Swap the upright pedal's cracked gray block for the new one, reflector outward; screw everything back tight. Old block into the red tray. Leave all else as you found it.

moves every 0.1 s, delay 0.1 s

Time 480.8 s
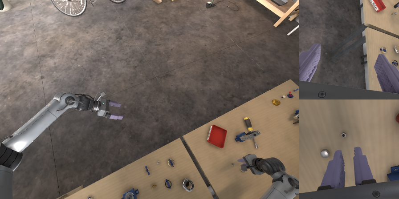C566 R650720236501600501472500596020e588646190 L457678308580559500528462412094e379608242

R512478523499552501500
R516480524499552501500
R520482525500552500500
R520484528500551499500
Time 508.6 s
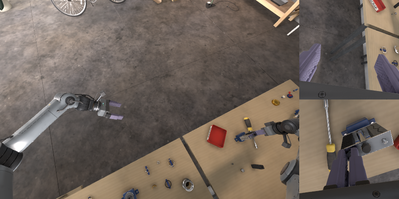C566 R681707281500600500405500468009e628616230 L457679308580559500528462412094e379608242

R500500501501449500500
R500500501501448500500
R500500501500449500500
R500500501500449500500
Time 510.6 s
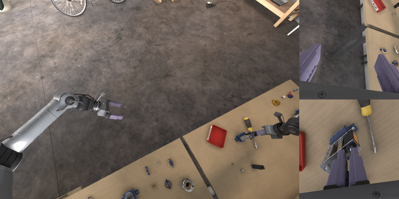C566 R679704279501600500599499489009e636606227 L457678308580559500528462412094e379608242

R471503474500526501500e509491456
R467508471500528501500
R465512468500530501500
R464518464500532501500
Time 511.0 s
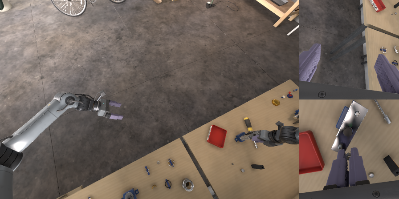C566 R667705268501600500587500451009e640604207 L457679308580559500528462412094e379608242

R463526463500535500500
R465536467500538500500e474530465
R470545472500538500500e469536475
R479548481500537500500e469535488
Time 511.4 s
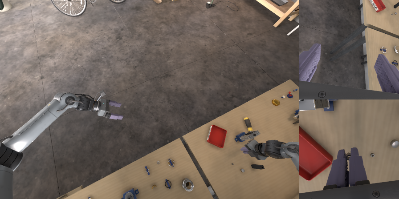C566 R651717252500600500550500413009e632613189 L457679308580559500528462412094e379608242

R489548489500537500500
R495540496500528500500
R498530499500513500511
R500517500500503499500
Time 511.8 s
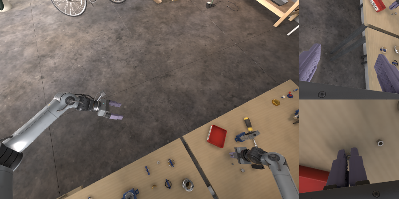C566 R645737246499600500500500400009e620626188 L457679308580559500528462412094e379608242

R500506500
hold
R501500500
hold
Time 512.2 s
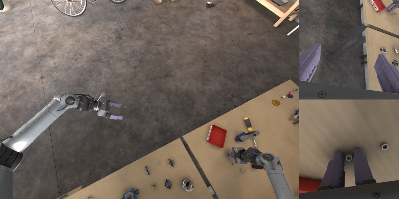C566 R645742246500600500497500400020e619628190 L457679308580559500528462412094e379608242

hold
R500497501500502500522
R500483501500511500500
R501467501500523500500
R504457502500537500500e492503485
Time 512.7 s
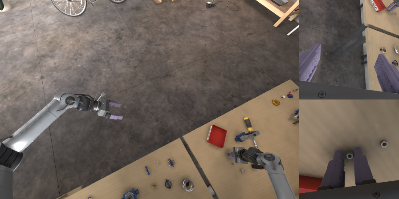C566 R645738247500600500490500401020e619628188 L457679308580559500528462412094e379608242

R506453506500548501500e487509493
R511454512500552501500
R517457517499553500500
R522463522499553500500e517494526
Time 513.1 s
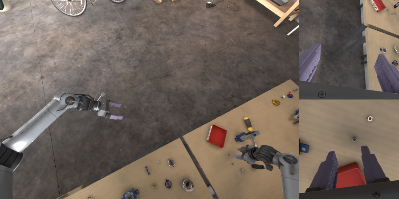C566 R648718250500600501430501428042e615630185 L457679308580559500528462412094e379608242

R525470527500552501500e533478527
R530477531500552501500e538470532
R531484534499552501500e534468538
R530491534500553500500e527470541
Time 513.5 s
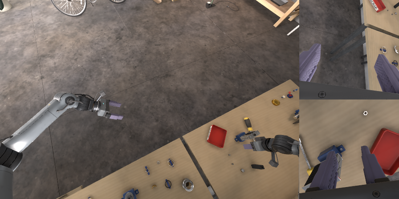C566 R659705261500600500400500500042e626623197 L457679308580559500528462412094e379608242

R530496531500553500500e515480541
R526500524500553500500
R519501520500551500500
R509503511500532500500
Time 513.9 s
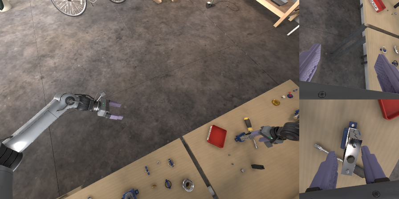C566 R672702275500600500432500573042e633614216 L457679308580559500528462412094e379608242

R503502503500511500500
hold
R500500500
hold
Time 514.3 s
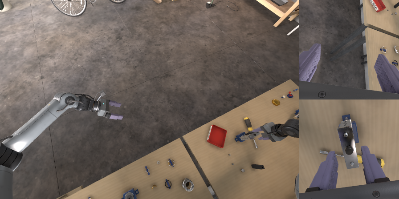C566 R675703277499600500456500590042e632615221 L457678308580559500528462412094e379608242

R500506500500500499500
R500513500
R499515500
R500512500
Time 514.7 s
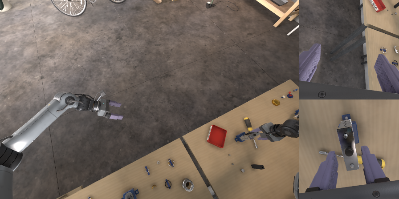C566 R674706277500600500456500590042e631615221 L457678308580559500528462412094e379608242

R500507500
hold
hold
R500499500500500500460
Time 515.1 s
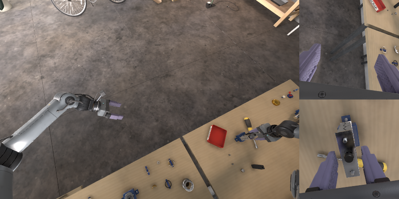C566 R674709277500600500456500590042e631616222 L457678308580559500528462412094e379608242

R500500500500500500460
R501500500500500500460
hold
hold
R500500500500500500473
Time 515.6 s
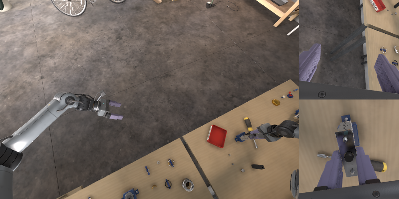C566 R675709277500600500456500590026e631616222 L457678308580559500528462412094e379608242

hold
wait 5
R500488500
R499478498
R497482488
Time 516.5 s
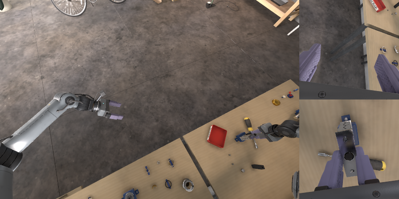C566 R674705277501600500456500590025e631616222 L457678308580559500528462412094e379608242

R493493475
R489504460
R487514451e497502448
R486526449e494502451
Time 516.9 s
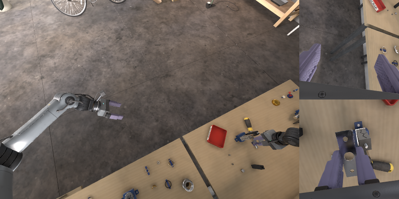C566 R671704264501600500456500590025e632616208 L457678308580559500528462412094e379608242

R487535454
R490545464
R493551473
R495551484
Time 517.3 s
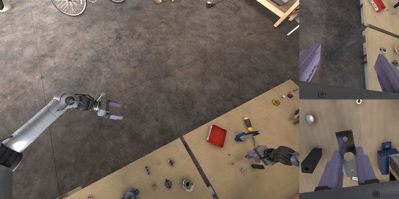C566 R666721246500600500456500590025e628619191 L457679308580559500528462412094e379608242

R498546492
R500535498
R500524500500500499517
R500512500
